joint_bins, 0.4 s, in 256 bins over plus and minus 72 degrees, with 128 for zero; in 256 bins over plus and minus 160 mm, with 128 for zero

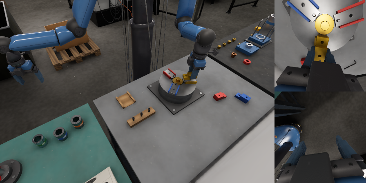R joints 69 26 71 0 -97 -69, 262 -696 121, 0 0 -100, 0 -100 0, 94. L joints -6 -6 116 0 -110 -91, 389 185 138, 0 0 -100, -99 11 0, 32. Torso joints 845. Base. Camera 939 -213 715, -64 10 -76, 17 99 -1

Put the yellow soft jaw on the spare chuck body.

128 128 128 128 128 128 255 127 128 126 127 130 129 0 128 128 128 128
